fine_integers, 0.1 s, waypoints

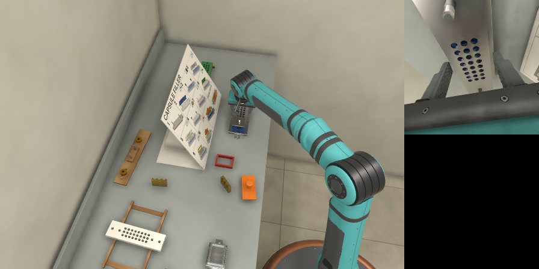R 311 -691 49, -8 -33 -94, 97 -25 0, 66. Base. Camera 550 377 1185, -4 -64 -77, -100 6 1
31088,-69116,4907,22913,17789,-4018,6595,0,0,0

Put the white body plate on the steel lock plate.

31079,-69113,5508,22923,17749,-3984,6595,12,73,1
